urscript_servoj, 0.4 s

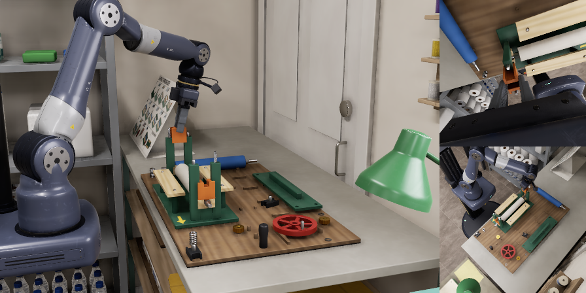R joints -29 33 71 7 88 28, 438 240 1080, -24 0 -97, 0 -100 0, 26. Torso joints 531. Base. Camera 111 -1284 1415, 28 93 -25, 96 -29 -1
servoj([-0.5058, 0.5796, 1.2349, 0.1181, 1.5434, 0.4893])
rq_move(195)
set_torso([0.531])
set_base([0.000, 0.000, 0.0000])

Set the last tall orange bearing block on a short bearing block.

servoj([-0.5058, 0.6291, 1.3036, 0.1202, 1.4283, 0.4749])
rq_move(204)
set_base([0.000, 0.000, 0.0001])
